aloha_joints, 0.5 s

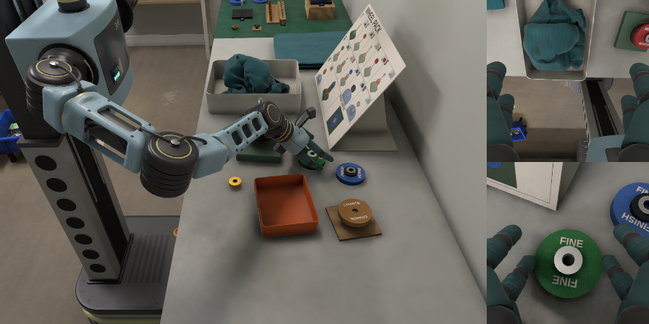R joints 71 34 -92 92 -143 46 -34, 619 -66 31, 65 26 -71, 38 -93 0, 85, tips 19 -51 131, 19 51 131, -19 44 133, -19 -43 134. L joints 147 33 -127 75 -47 103 -59, 479 232 397, 0 0 -100, 0 -100 0, 112, tips 19 66 131, 19 -66 131, -19 -66 131, -19 66 131. Torso joints 650. Base. Camera 456 -877 716, -3 75 -66, 100 1 -3
[2.571, 0.577, -2.217, 1.312, -0.813, 1.792, -1.023, 1.00, 0.019, 0.066, 0.131, 0.019, -0.066, 0.131, -0.019, -0.066, 0.131, -0.019, 0.066, 0.131, 1.243, 0.595, -1.610, 1.602, -2.501, 0.803, -0.591, 0.76, 0.019, -0.051, 0.131, 0.019, 0.051, 0.131, -0.019, 0.044, 0.133, -0.019, -0.043, 0.134, 0.650, 0.000, 0.000, 0.000]

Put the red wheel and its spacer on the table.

[2.572, 0.577, -2.217, 1.313, -0.813, 1.792, -1.022, 1.00, 0.019, 0.066, 0.131, 0.019, -0.066, 0.131, -0.019, -0.066, 0.131, -0.019, 0.066, 0.131, 1.296, 0.616, -1.585, 1.668, -2.445, 0.876, -0.600, 0.60, 0.019, -0.046, 0.132, 0.019, 0.044, 0.132, -0.019, 0.045, 0.132, -0.019, -0.044, 0.132, 0.650, 0.000, 0.000, 0.000]
